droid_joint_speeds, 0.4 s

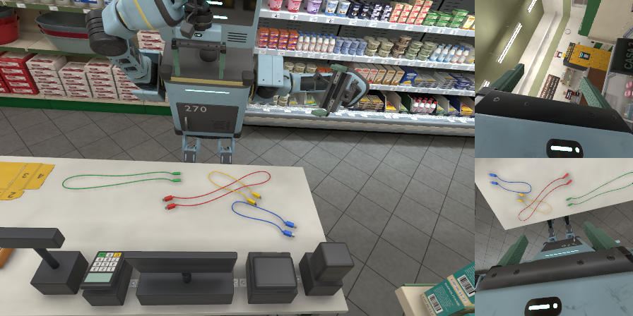R joints 156 8 -78 74 130 -116 79, 365 -12 1350, 0 0 -100, 0 -100 0, 110. L joints 77 97 -33 124 38 13 -21, 458 323 1366, 68 -65 34, 28 -19 -94, 110. Torso joints 440. Base. Camera 1047 46 1665, -73 8 -68, 3 100 9

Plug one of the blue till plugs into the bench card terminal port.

[-0.01, 0.00, 0.00, 0.01, 0.00, 0.01, 0.00, 0.00, 0.22, -0.45, -0.45, 0.16, 0.59, -0.98, 1.08, 0.00, 0.002, 0.000, 0.000, 0.000]
